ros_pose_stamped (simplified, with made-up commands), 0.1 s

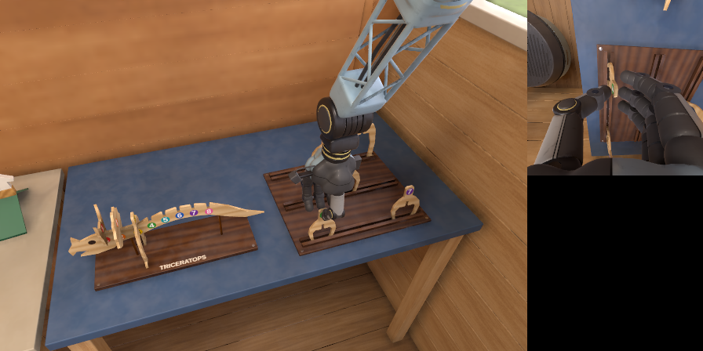R 693 122 112, 6 1 -100, 99 12 6, 11, tips 0 -19 176, 30 17 178, 0 16 178, -30 17 178. Camera 125 372 778, 72 -13 -68, -18 -98 -1
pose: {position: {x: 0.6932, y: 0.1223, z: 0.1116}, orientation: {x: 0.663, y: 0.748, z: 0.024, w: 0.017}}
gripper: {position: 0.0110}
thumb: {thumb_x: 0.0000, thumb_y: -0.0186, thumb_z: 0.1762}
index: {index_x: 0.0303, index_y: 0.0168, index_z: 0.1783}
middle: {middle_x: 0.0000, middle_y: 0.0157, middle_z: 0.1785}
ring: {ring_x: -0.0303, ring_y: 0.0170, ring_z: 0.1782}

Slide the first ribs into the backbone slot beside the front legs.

pose: {position: {x: 0.6903, y: 0.1225, z: 0.1065}, orientation: {x: 0.663, y: 0.748, z: 0.025, w: 0.018}}
gripper: {position: 0.0006}
thumb: {thumb_x: 0.0000, thumb_y: -0.0126, thumb_z: 0.1762}
index: {index_x: 0.0303, index_y: 0.0108, index_z: 0.1783}
middle: {middle_x: 0.0000, middle_y: 0.0097, middle_z: 0.1785}
ring: {ring_x: -0.0303, ring_y: 0.0120, ring_z: 0.1782}
